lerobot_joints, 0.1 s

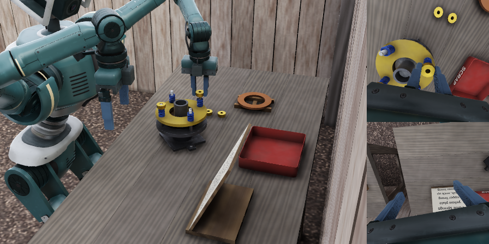R joints 152 55 -122 101 -54 105 -148, 376 -298 349, -1 -1 -100, -16 99 -1, 110. L joints 129 42 -126 111 -66 74 153, 420 193 164, 0 0 -100, 99 12 0, 27. Torso joints 382. Base. Camera 862 -1167 898, -30 81 -51, 94 33 -3
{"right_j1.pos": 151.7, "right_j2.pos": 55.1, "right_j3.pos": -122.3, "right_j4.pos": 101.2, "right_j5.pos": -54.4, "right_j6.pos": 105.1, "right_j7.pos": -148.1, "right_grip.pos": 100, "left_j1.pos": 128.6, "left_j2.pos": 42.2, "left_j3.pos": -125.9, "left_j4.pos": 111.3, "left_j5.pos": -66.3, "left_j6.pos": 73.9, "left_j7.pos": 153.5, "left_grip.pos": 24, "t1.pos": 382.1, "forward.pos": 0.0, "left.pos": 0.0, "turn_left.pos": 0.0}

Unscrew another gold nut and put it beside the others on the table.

{"right_j1.pos": 151.7, "right_j2.pos": 55.1, "right_j3.pos": -122.3, "right_j4.pos": 101.3, "right_j5.pos": -54.4, "right_j6.pos": 105.1, "right_j7.pos": -148.1, "right_grip.pos": 100, "left_j1.pos": 128.6, "left_j2.pos": 42.3, "left_j3.pos": -125.8, "left_j4.pos": 111.3, "left_j5.pos": -66.3, "left_j6.pos": 73.9, "left_j7.pos": 153.5, "left_grip.pos": 1, "t1.pos": 382.1, "forward.pos": 0.0, "left.pos": 0.1, "turn_left.pos": 0.0}
